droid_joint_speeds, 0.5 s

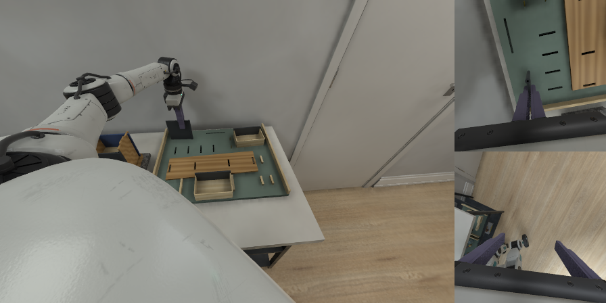R joints 124 80 -93 117 -70 114 -114, 330 -380 1121, 0 0 -100, -42 -91 0, 128. L joints 70 68 -68 48 -98 87 -66, 452 646 898, 0 0 -100, -70 -71 0, 5. Torso joints 390. Base. Head 43 45. Camera 130 56 1362, 52 48 -71, 68 -73 0

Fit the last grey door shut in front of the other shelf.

[0.00, 0.00, 0.00, 0.00, 0.00, 0.00, 0.00, 0.00, 0.12, 0.03, 0.02, 0.04, -0.05, 0.13, 0.01, 1.00, 0.000, 0.000, 0.000, 0.000, 0.00, 0.00]
